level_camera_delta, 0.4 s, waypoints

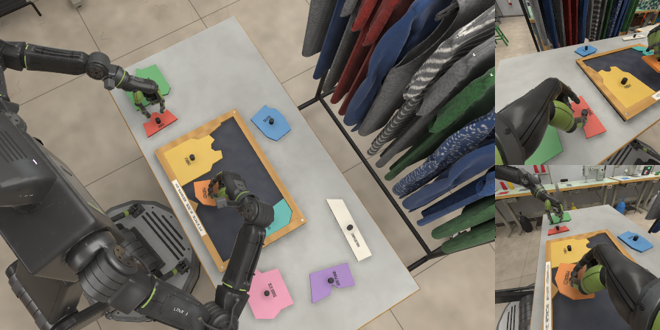R -106 1246 341, -63 78 0, 1 1 100, 4, tips 16 33 124, 16 59 126, 6 44 66, -10 42 58, -21 41 53. L -301 1282 611, 22 81 -55, -93 0 -37, 17, tips 15 -24 125, 15 -69 126, 7 -44 74, -10 -40 66, -22 -39 59. Base. Camera 1336, 0 95 32, 100 0 0

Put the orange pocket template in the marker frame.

R472511516500468500496t500506499i501494499m500500500r500500501l501500500 L500500500500500500499t500500500i500500500m500500499r500500500l501500499 B500500500
